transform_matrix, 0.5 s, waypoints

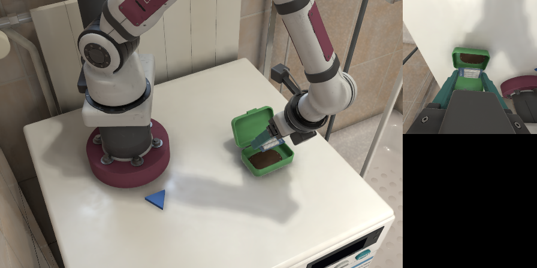R 289 -18 70, -24 45 -86, -88 -47 0, 55. Camera 147 -634 710, 1 70 -71, 100 -1 -1
matrix: 0.400 -0.884 -0.241 0.289 -0.761 -0.467 0.450 -0.018 -0.511 0.003 -0.860 0.070; gripper: 0.055

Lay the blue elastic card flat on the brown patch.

matrix: 0.403 -0.885 -0.232 0.291 -0.766 -0.465 0.444 -0.018 -0.501 -0.002 -0.866 0.054; gripper: 0.053
